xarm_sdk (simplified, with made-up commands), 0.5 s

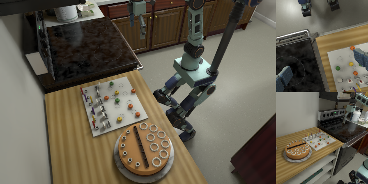R 446 -46 1199, 0 0 -100, 0 100 0, 138. Base. Camera 826 838 1759, -27 -61 -75, -92 40 1
arm.set_servo_cartesian([446.5, -46.2, 1199.2, 179.9, 0.0, 180.0])
arm.set_gripper_position(850)
base.move(0.0, 0.0, 0.0)

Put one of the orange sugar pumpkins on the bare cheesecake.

arm.set_servo_cartesian([446.7, -45.9, 1199.1, 179.9, 0.0, 180.0])
base.move(50.4, 84.0, 0.0)
